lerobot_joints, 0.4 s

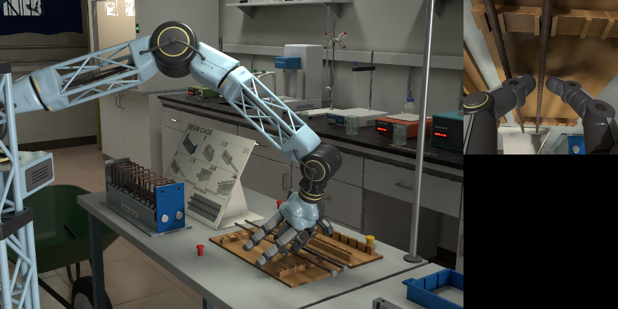R joints 68 67 -28 71 48 71 117, 239 -746 28, 30 27 -92, -68 73 -1, 12, tips 0 -19 176, 30 125 157, 0 17 178, -30 125 157. Torso joints 609. Base. Camera -1214 -828 621, 96 16 -23, 16 -99 0
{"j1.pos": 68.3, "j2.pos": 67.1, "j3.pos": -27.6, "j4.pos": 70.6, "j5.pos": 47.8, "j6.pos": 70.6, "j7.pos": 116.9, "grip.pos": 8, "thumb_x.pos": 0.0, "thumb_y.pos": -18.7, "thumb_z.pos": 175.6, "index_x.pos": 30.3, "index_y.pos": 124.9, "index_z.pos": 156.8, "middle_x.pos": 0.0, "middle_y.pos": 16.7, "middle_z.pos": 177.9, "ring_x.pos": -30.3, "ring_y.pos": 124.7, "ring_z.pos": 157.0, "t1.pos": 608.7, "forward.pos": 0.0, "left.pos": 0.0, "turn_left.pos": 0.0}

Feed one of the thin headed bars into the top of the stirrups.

{"j1.pos": 68.2, "j2.pos": 67.1, "j3.pos": -27.6, "j4.pos": 70.6, "j5.pos": 47.8, "j6.pos": 70.6, "j7.pos": 116.9, "grip.pos": 1, "thumb_x.pos": 0.0, "thumb_y.pos": -12.7, "thumb_z.pos": 175.6, "index_x.pos": 30.3, "index_y.pos": 124.5, "index_z.pos": 157.7, "middle_x.pos": 0.0, "middle_y.pos": 13.0, "middle_z.pos": 178.0, "ring_x.pos": -30.3, "ring_y.pos": 124.4, "ring_z.pos": 157.7, "t1.pos": 608.7, "forward.pos": 0.0, "left.pos": 0.0, "turn_left.pos": 0.0}
